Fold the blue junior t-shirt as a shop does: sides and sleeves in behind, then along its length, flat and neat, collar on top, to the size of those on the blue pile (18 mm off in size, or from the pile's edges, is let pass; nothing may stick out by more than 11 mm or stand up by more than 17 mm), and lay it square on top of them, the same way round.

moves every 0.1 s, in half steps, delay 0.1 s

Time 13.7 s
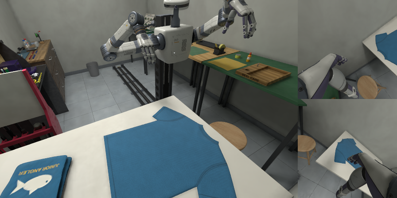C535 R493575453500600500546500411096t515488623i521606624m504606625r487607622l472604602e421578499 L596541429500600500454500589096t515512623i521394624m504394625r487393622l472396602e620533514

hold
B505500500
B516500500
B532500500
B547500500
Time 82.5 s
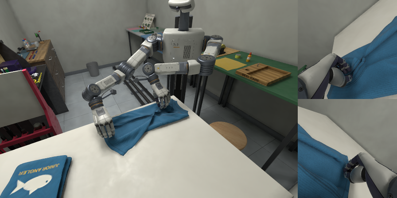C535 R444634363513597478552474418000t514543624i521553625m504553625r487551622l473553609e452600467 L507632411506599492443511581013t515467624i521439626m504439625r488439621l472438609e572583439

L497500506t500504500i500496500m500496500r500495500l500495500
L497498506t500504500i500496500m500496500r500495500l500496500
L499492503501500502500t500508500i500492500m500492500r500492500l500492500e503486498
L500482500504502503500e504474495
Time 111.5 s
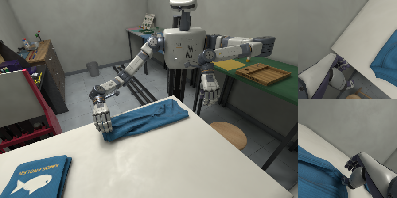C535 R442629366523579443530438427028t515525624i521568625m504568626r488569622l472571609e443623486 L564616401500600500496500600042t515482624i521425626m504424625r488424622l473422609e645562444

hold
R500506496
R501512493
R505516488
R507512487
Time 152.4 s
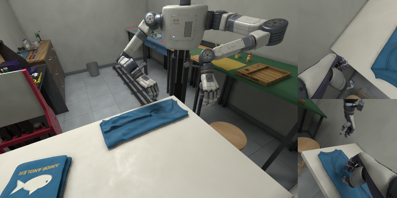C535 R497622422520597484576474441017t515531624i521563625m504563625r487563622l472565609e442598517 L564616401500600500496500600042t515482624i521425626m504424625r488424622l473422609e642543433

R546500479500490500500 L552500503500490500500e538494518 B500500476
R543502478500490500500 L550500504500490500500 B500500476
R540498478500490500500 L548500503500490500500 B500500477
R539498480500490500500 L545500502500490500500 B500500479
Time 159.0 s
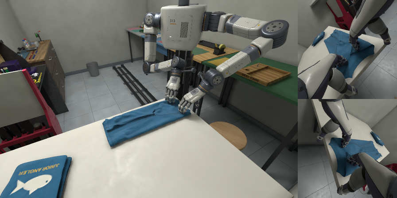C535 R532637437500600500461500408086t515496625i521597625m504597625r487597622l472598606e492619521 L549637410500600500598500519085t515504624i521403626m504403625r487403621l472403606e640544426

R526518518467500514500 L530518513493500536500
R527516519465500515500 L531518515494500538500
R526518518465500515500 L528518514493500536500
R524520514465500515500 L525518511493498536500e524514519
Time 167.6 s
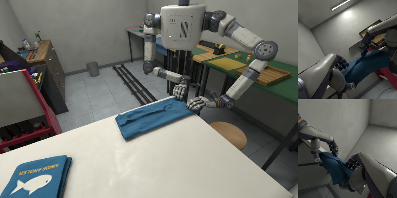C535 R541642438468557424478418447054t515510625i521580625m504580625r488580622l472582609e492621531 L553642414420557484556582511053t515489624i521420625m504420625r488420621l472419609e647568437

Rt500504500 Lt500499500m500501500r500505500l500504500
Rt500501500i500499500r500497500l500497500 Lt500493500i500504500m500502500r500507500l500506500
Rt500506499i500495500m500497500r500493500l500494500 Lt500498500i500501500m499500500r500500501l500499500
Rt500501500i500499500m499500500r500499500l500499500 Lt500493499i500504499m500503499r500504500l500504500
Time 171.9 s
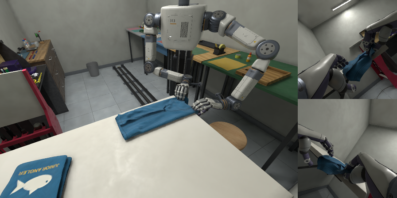C535 R544639436468557424478418448001t515537625i521553626m504555627r487550623l473549609e494621529 L561644411420557484556582511071t515496625i521410626m504410625r487409622l472408608e650567438

L462510478m500497500e467512482
L454504475e465510483
L455498477r500504500l500503501e472508486
L465494483t501494500i500503500m500502500r500506500l500505502
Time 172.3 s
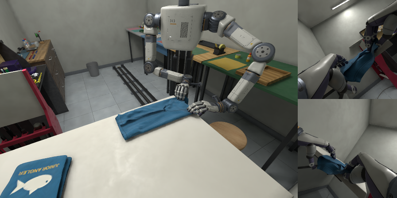C535 R544639436468557424478418448001t515537625i521553626m504554627r487549622l473549609e494621529 L554645407420557484556582511079t515500625i521406626m504406625r487406622l472405607e644570435

L479490491t500496500i500504500m500505500r500505500l500503501
L496488500t500496500i500504500r500502500
L508488507t500496500m500502500r500503500l500502500
L517490509t501486500i500507500m500503500r500504500l500502500
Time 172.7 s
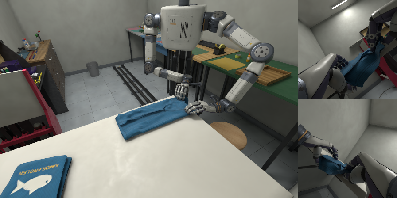C535 R544639436468557424478418448001t515537625i521553626m504554627r487550622l473549609e494621529 L551644406420557484556582511071t515496625i521410625m504411625r487411621l473411609e642570434

L519488510t501478499i500511500m500506500r500504500l499501500
L517488509t501478498i500512500m500508500r500504500l499501499
L513486511i500510499m500509499r500507500l499504499
L506482510t500486497i500509499m500509499r500510500l499506498
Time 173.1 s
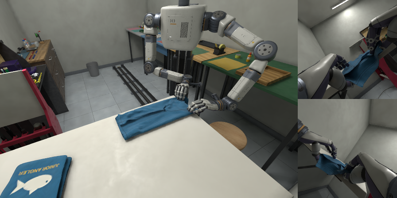C535 R544639436468557424478418448001t515537625i521552626m504555627r487550622l473549609e494621529 L554642408420558484557582511045t516480624i521422626m504417625r487416621l473418611e646568435

L502484508t499506500i500501500m500505500r500505500l499497498
L499484510t499508501r500503500l499500499
L499488510t499507502i500500501m500504501r500503500l500503500
L499492514t500497500i500503500m500500501r500506500l500509500
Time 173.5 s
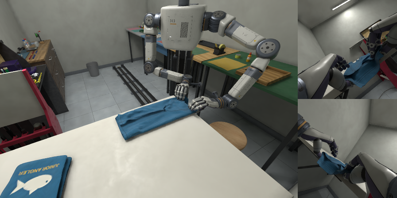C535 R544639436468557424478418448001t515537625i521552626m504554627r487550622l473549609e494621529 L554639410420557484556582511042t515481624i521425625m504423625r487423622l472419609e648565436

L499494514t500496500i500504500m500504500r500504500l500503500
L499496514m500501500r500506500l500506500
L500498512t500491498i500505499m500504499r500505500l500505500
L499500507t500498500i500502500m500501500l500506500
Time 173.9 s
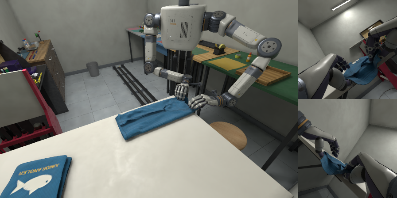C535 R544639436468557424478418448001t515537625i521553626m504555627r487550622l473549609e494621529 L554637412420557484556582511035t515478624i521429625m504427625r487430622l472427609e650565437

Lt501491498i500505499m500503499r500503500
Lt500500501i500501500m500501500
Lt501492498i500505499m500503499r500502500l501502500
L500500500t499506502i500497501m500501501r500496500l501496500
Lt499505501
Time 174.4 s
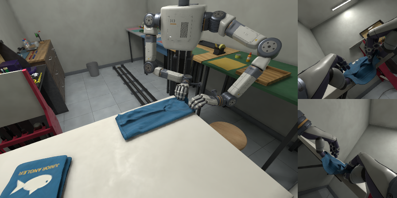C535 R544639436468557424478418448001t515537625i521553626m504554627r487550622l473549609e494621529 L554637413420557484556582511025t516471623i521433625m504429625r488434622l472431609e650565437

Lt499504501i500498500m500499500r500502500l500502500
L502500499t500493498i500504499m500501499r500505500l500506500
L503500498t500495500i500505500m500505500l500505500
L505502497m500504500
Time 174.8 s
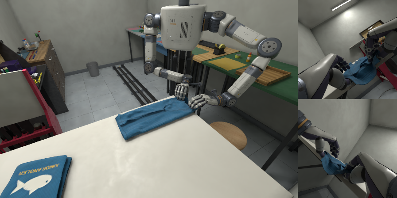C535 R544639436468557424478418448001t515537625i521553626m504554627r487550622l473549609e494621529 L554637413420557484556582511027t515473624i521432625m504430625r487434622l473432610e650565437

L506504494t500499501i500503501m500504501r500504500l500503500
L507504496t500497500i500504500m500505500r500503500
L505504497t500496500i500505500r500505500l500506500
L506504499t500496500i500506500m500506500r500504500
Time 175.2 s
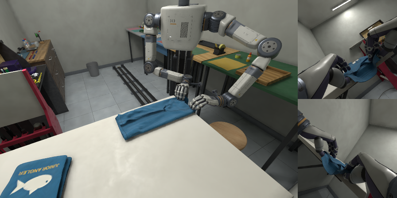C535 R544639436468557424478418448001t515537625i521553626m504555627r487550622l473549609e494621529 L555638412420557484556582511018t515469624i521437626m504435626r487438622l473436610e650565438

L506504499t500496500i500505500m500505500r500505500l500506500
L506504499t500496500i500506500m500505500r500505500l500506500
L505504497t500496500i500506500m500506500r500505500l500506500
L503504498t500496500i500506500m500505500r500505500l500506500
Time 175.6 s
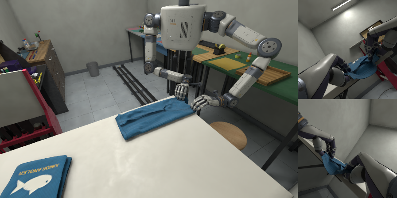C535 R544639436468557424478418448001t515537625i521553626m504554627r487550622l473549609e494621529 L556638412420557484556582511007t515464624i521443626m504442625r487443622l472442610e650565438

Lt500495500i500507499m500506500r500505500l500506499
Lt500494499i500508498m500506499r500505500l500505499
Lt500492499m500507499r500505500
Lt500495499i500505499m500505499
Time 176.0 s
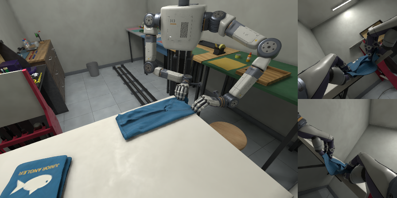C535 R544639436468557424478418448001t515537625i521552626m504554627r487550622l473549609e494621529 L557639412420557484556582511002t515464625i521447626m504446627r487449622l472450609e650565438

Lt501486496i499509497m500505498
Lt502477492i498513495m501507496
Lt502472489i498516494m501508495
hold
Lt502472489m501509495
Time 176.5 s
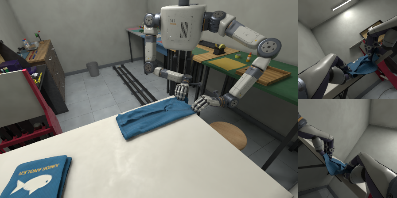C535 R544639436468557424478418448001t515537625i521552626m504555627r487550622l473549609e494621529 L557639412420557484556582511000t516463626i523448626m504447627r487452622l472451609e650565438

Li493511495
hold
hold
Li499514494
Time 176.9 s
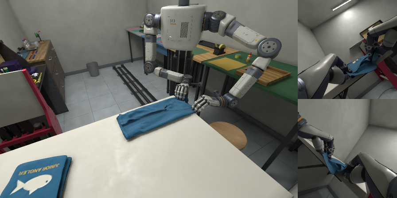C535 R544639436468557424478418448001t515537625i521552626m504555627r487550622l473549609e494621529 L557639412420557484556582511000t511462625i520450625m504446627r487452622l472451609e650565438

hold
R500504500t502522491i499486494m500492496r500499499l499501501
R500502500498500501500t501513495i500493497m500495497r500502499l499504501
R502500499496500500500t500499499i501509501m500505499r500512500l499512501
R501498497492500502500t500500499i500504499m500501499r501505500l500510500
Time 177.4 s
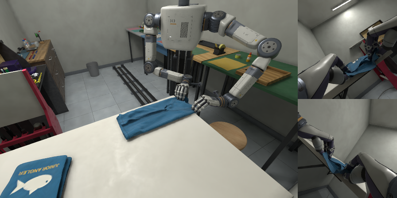C535 R544639436468556424478417448002t515537625i521553626m504555626r487550622l472550609e494621529 L557639412420557484556582511000t509461625i517448626m504446627r487452622l472451609e650565438

R501498497490500503500t500492499i500511498m500510499r501512500l500510500
R498498497491500505500t500496500i500503499m500502500r501502499l501502499
R499498498490500503500t500490500i500509500m500509500r500509499l500508500
R498498497490500503500t500497500i500502500m500503500r500504500l501505500
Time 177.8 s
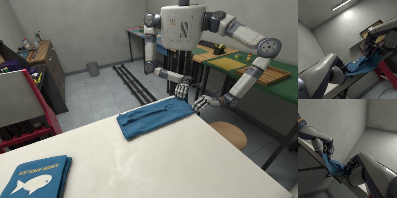C535 R544639436467552421480414452014t515533624i521562625m504561625r488561622l472562609e494621528 L557639412420557484556582511000t509461625i517448626m504446627r487452622l472451609e650565438

R499498498489500504500t500492500i500508500m500508500r500509500l500510500
R499496498490500506500t500498500i500502500m500502500r500503500l500503500
R500496500491500505500t500492500i500508500m500508500r500508500l500508500 L503500501
R500496500490500503500i500505500 L505500502
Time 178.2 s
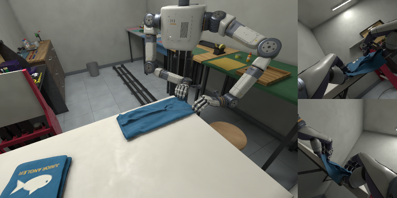C535 R544638435466545418483411458026t515526624i521568625m504568625r488568621l472570609e495621527 L557639412420557484556582511000t509461625i517448626m504446627r487452622l472451609e650565438

R500498500m500505500 L509500504
R500498500497500502500 L513500507
L516500507
R500500500 L516500507e505492502
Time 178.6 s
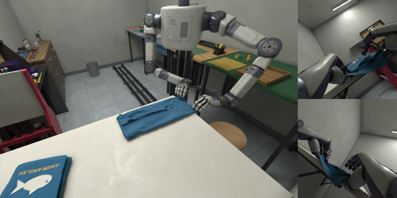C535 R544637435465541416484409462037t515521624i521573625m504573625r488574622l472575609e495621526 L558639412420557484556582511000t509461625i517448626m504446627r487452622l472451609e652565438

L515498506
L515498506
L515498506
L513500507
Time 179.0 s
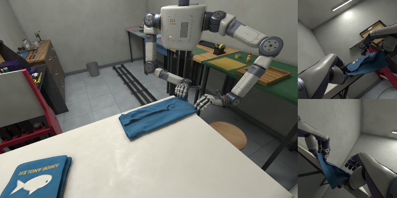C535 R544637435465541416485409462037t515521624i521573625m504573625r488574622l472575609e495620526 L561638414420557484556582511000t509461625i517448626m504446627r487452622l472451609e653563439

hold
hold
hold
hold
hold
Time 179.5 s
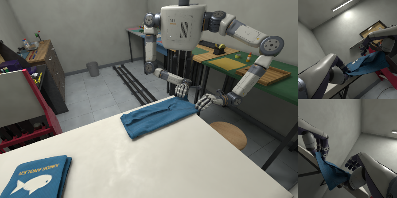C535 R544637435465541416485409462037t515521624i521573625m504573625r488574622l472575609e495620526 L563638414420557484556582511000t509461625i517448626m504446627r487452622l472451609e654563440

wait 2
L504500503
L507500505
L511500508
L511498508
L514498508
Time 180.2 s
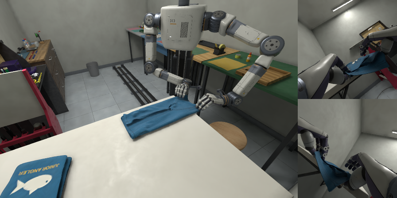C535 R544637435465541416484409462037t515521624i521573625m504573625r488574622l472575609e495620526 L564638415420557484556582511000t509461625i517448626m504446627r487452622l472451609e654563440

L514498508
L514500508
L514500508
L514500508
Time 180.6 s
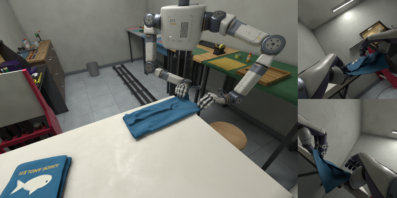C535 R544637435465541416485409462037t515521624i521573625m504573625r488574622l472575609e495620526 L566638417420557484556582511000t509461625i517448626m504446627r487452622l472451609e656562441

L512498509
L511498508
L508500507
L506500503
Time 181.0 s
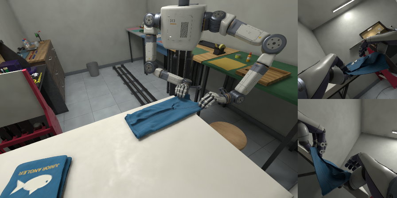C535 R544637435465541416485409462037t515521624i521573625m504573625r488574622l472575609e495620526 L569638418420557484556582511000t509461625i517448626m504446627r487452622l472451609e658561442

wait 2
L500500500
hold
Rt500503500i500499500m500499500r500494500l500494500 L501500502
Rt501510498i500496499m500497499 L504498503
R501502502t500505500i500496500m500495500r500496500l500496500 L506496503
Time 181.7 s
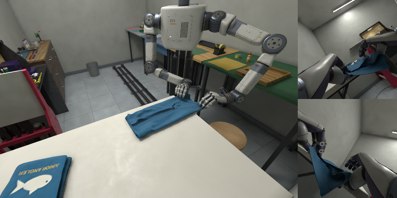C535 R544637435465541416485409462037t515521624i521573625m504573625r488573622l472574610e495620526 L569638419420557484556582511000t509461625i517448626m504446627r487452622l472451609e658561443

Rt500499500i500501500m501500500r500498500l500498500 L508496502
Rt500502500i500499500m500499500r500498500l500498500 L506498503
R500500500502500499500t500502500i500497500m500496500r500497500l500497500
R500500500503500498500i500491500m500496500r500495500l500495500
